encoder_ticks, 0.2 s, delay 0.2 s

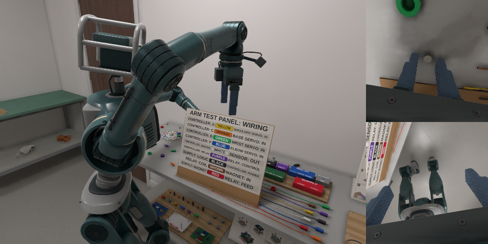R joints 150 28 -118 88 -39 99 -129, 393 -137 485, 0 0 -100, 0 -100 0, 110. L joints 82 61 -111 105 -91 63 93, 390 279 20, -10 -13 -99, 77 -64 0, 27. Torso joints 417. Base. Camera 229 -815 701, 3 93 -37, 100 -4 0
3759,2364,706,3053,1600,3170,580,110,2977,2737,786,3238,1007,2764,3104,27,417,0,0,2048

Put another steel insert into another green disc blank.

3759,2364,706,3053,1600,3170,580,110,2972,2735,786,3234,1004,2759,3104,0,417,0,0,2048
